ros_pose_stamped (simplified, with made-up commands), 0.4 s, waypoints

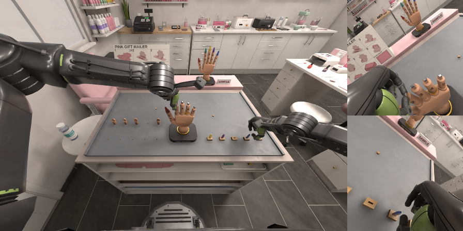R 435 -397 63, -1 0 -100, 100 -10 -1, 8, tips 17 30 106, 18 64 108, 6 43 74, -10 40 66, -21 39 59. L 485 -16 208, 5 -9 -99, -99 8 -6, 0, tips 18 -36 106, 19 -53 108, 7 -45 63, -10 -43 56, -22 -42 51. Base. Head -1 46. Camera 102 -3 542, 70 -1 -72, -2 -100 0
right_pose: {position: {x: 0.4351, y: -0.3974, z: 0.0626}, orientation: {x: -0.741, y: -0.671, z: 0.003, w: 0.001}}
right_gripper: {position: 0.0085}
right_thumb: {thumb_x: 0.0172, thumb_y: 0.0301, thumb_z: 0.1061}
right_index: {index_x: 0.0176, index_y: 0.0641, index_z: 0.1077}
right_middle: {middle_x: 0.0064, middle_y: 0.0431, middle_z: 0.0740}
right_ring: {ring_x: -0.0098, ring_y: 0.0401, ring_z: 0.0658}
right_little: {little_x: -0.0210, little_y: 0.0388, little_z: 0.0593}
left_pose: {position: {x: 0.4852, y: -0.0164, z: 0.2083}, orientation: {x: 0.675, y: -0.736, z: 0.051, w: 0.010}}
left_gripper: {position: 0.0000}
left_thumb: {thumb_x: 0.0176, thumb_y: -0.0360, thumb_z: 0.1057}
left_index: {index_x: 0.0192, index_y: -0.0528, index_z: 0.1075}
left_middle: {middle_x: 0.0068, middle_y: -0.0451, middle_z: 0.0629}
left_ring: {ring_x: -0.0101, ring_y: -0.0433, ring_z: 0.0558}
left_little: {little_x: -0.0218, little_y: -0.0417, little_z: 0.0511}
base: {forward: 0.0000, left: 0.0000, turn_left: 0.000}
head: {pan: -0.016, tilt: 0.799}

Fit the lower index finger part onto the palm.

right_pose: {position: {x: 0.4353, y: -0.3975, z: 0.0624}, orientation: {x: -0.741, y: -0.671, z: 0.003, w: 0.001}}
right_gripper: {position: 0.0090}
right_thumb: {thumb_x: 0.0171, thumb_y: 0.0301, thumb_z: 0.1062}
right_index: {index_x: 0.0173, index_y: 0.0638, index_z: 0.1076}
right_middle: {middle_x: 0.0064, middle_y: 0.0432, middle_z: 0.0742}
right_ring: {ring_x: -0.0099, ring_y: 0.0408, ring_z: 0.0651}
right_little: {little_x: -0.0207, little_y: 0.0386, little_z: 0.0593}
left_pose: {position: {x: 0.4851, y: -0.0167, z: 0.2101}, orientation: {x: 0.674, y: -0.737, z: 0.050, w: 0.010}}
left_gripper: {position: 0.0071}
left_thumb: {thumb_x: 0.0173, thumb_y: -0.0277, thumb_z: 0.1063}
left_index: {index_x: 0.0181, index_y: -0.0626, index_z: 0.1072}
left_middle: {middle_x: 0.0068, middle_y: -0.0446, middle_z: 0.0654}
left_ring: {ring_x: -0.0101, ring_y: -0.0435, ring_z: 0.0572}
left_little: {little_x: -0.0213, little_y: -0.0412, little_z: 0.0519}
base: {forward: 0.0001, left: 0.0000, turn_left: 0.000}
head: {pan: -0.019, tilt: 0.799}
